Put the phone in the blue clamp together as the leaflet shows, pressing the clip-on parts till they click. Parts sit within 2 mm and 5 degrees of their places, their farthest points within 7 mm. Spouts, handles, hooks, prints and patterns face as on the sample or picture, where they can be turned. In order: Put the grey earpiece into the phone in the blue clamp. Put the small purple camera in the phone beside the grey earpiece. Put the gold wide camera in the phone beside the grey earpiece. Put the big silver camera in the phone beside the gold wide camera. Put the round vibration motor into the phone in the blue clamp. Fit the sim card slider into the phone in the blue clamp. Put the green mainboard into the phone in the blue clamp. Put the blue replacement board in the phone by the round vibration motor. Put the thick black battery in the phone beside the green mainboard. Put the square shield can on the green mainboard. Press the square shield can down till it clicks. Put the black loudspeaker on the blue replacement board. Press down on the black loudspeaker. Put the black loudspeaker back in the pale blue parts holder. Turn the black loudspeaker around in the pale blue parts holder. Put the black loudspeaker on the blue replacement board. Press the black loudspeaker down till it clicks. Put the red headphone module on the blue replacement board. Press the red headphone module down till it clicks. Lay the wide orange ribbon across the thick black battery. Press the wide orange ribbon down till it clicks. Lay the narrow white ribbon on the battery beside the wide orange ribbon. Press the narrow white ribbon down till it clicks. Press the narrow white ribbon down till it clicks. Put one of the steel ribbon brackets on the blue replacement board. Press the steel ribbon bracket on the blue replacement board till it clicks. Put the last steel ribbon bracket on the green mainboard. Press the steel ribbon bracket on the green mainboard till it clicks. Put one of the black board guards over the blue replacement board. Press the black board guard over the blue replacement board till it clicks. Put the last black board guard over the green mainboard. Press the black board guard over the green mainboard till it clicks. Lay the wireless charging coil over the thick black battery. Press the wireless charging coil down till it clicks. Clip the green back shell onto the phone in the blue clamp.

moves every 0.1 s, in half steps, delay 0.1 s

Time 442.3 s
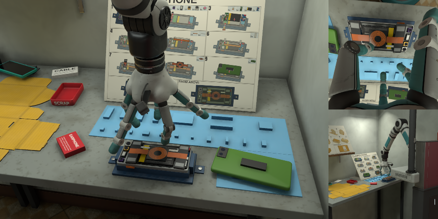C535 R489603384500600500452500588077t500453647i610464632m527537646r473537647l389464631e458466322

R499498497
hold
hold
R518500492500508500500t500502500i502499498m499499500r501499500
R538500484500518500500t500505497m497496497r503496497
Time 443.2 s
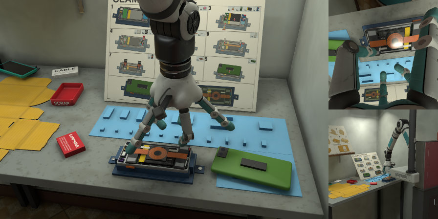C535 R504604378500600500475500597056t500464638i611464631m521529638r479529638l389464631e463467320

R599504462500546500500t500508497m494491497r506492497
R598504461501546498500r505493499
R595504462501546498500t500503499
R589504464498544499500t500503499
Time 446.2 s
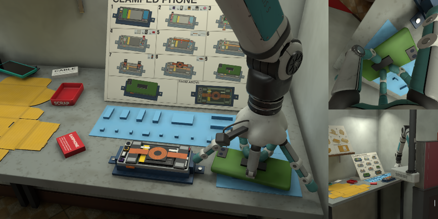C535 R541616365499600501536500593025t500480632i613463629m512517632r488517632l387463629e486481318

Rt500500499m500500499r500500499
Rt500502498i495501504m499499498r501499498l503501503
Ri494502505l506502506
Rt500503499m499498499l507503507
Ri494502505r501498499l507503506
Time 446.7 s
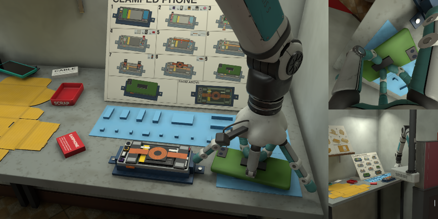C535 R541616365498600500536500593022t500482631i611464631m511515631r489515631l391464632e486481318

Ri494502505l505502504
Rl503501502
Rm498498499l501500500
Ri494502505
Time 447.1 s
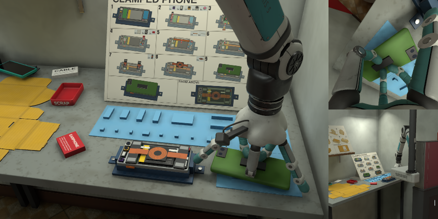C535 R541616365498600500536500593021t500482632i610464631m511515632r489515632l400468640e486481318

R498500499
R498498499
R499496497
R499494497
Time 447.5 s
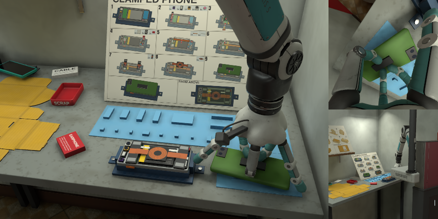C535 R541615365498600500536500593021t500482632i609464632m510515632r489515632l402468642e486481318

R501492498
R500490500i494502505m499497498
R498492499t500501500i494502505m500498499l494498496
R498494499i494502504r501498500l493498495
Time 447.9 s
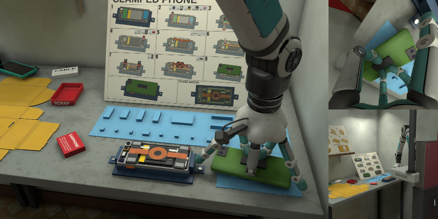C535 R541614365500600500536500593021t500482632i604466636m510515632r489515632l402468642e485480318

Ri496501502
Rt500502499m499498499
hold
R499498497
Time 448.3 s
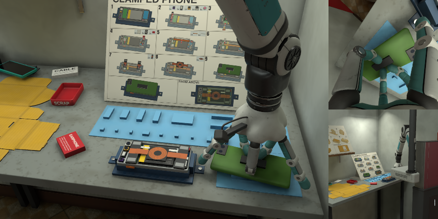C535 R541614365500600500536500593021t500482633i599468639m511515632r489515632l398467639e485480318

hold
hold
hold
R498480499
R494462499
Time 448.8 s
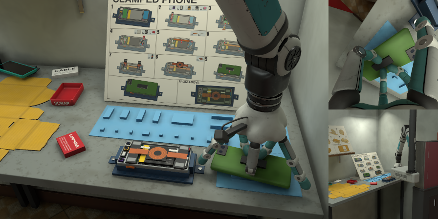C535 R541613365500600500536500593021t500482633i600468639m511515632r489515633l398467638e485479317

R477458501500498500500
R457468504500496500500
R442482507500494500500
R433492507500492500500
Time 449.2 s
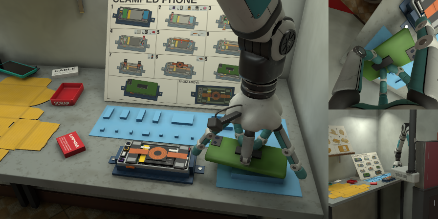C535 R535606366500600500535499594021t500482633i600468639m510515632r489515633l398467638e478473316

R431498506499492502500
R431498506499492502500i500500501m499497498r501497498l497499497
R433498507500492500500
R431498506500494500500
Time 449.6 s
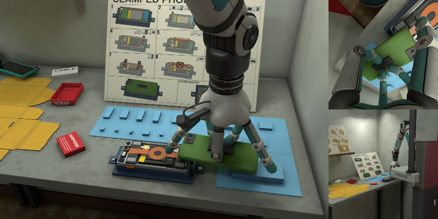C535 R520606367500600500529500596021t500482633i600467639m510515632r489515632l398467638e471469316

R431498506502494501500
R431500506502492501500i501500499
R433498507499492502500
R433498507499492502500
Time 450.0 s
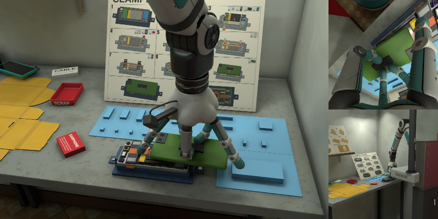C535 R507606369500600500524499597021t500482633i600468640m510515632r489515632l399467639e466466316

R434498508500494500500i499500500m500497499
R438500506500494500500
R457506504
R477510501502498501500
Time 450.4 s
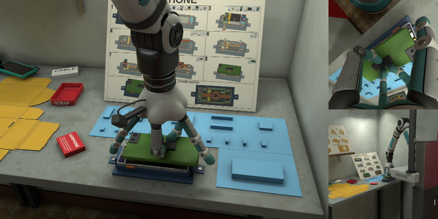C535 R491606371501600500519500598020t500481633i599468639m511514632r490515632l399467639e459464317

R492510498
hold
R501498498
hold
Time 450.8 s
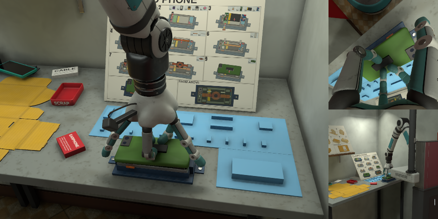C535 R490608372500600500519500598020t500481633i599468639m511514632r490515632l399467639e459464318

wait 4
R501498498
hold
hold
R501504498498500504500
R503510499499502506500
R504512497
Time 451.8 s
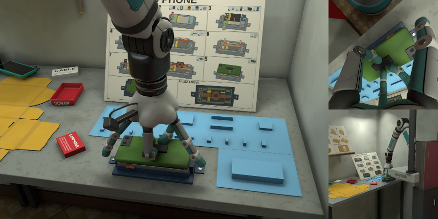C535 R490609372499600500519501598020t500481633i599468639m511514632r490515632l399467639e459464319

R502508496
hold
R499500497
Rm499498498r499497499
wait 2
R501504498
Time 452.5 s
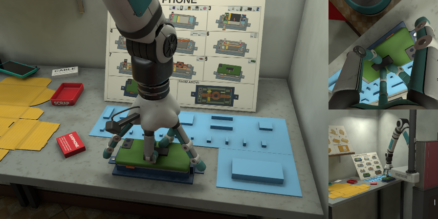C535 R490610372497600500519501598020t500481633i599468639m511514632r489514632l399467639e460466320

R501510498
R501514498t500503499i499500501r500497499l496499497
R501518498i498501502m499497499r500497499l497499498
R499522497t500504499i496501502m499498500r502498500l498499498
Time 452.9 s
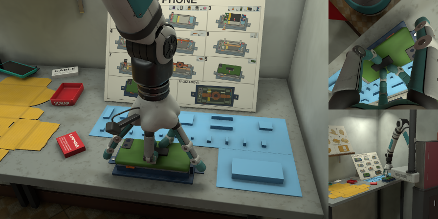C535 R490611372498600500519501598020t500481631i599468640m510514631r489514631l399467639e461466320

R499526497i496502502l499499499
R499530497i497501502
R499534497i498501501m499498500l503501502
hold
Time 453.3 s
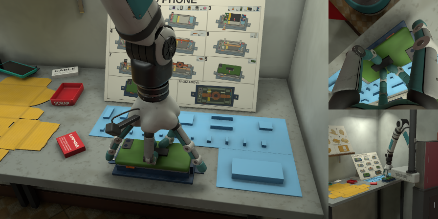C535 R490611372498600500520500598020t500481631i595469642m510514631r489514630l398466638e461466321

hold
hold
R500522496l502501501
R500512496
R500502496
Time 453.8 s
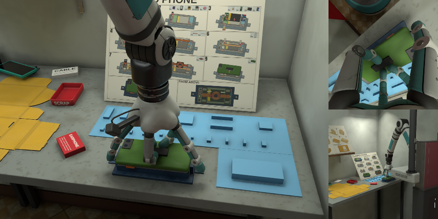C535 R490611372498600500520500598020t500481631i593470643m510514631r489514630l401468640e461466321

R499496497l503501501
R501496498r501498499l503501502
R501496498m498497498r501497498l503501502
Rt500503499i501499500m499498499r501498499l501500500
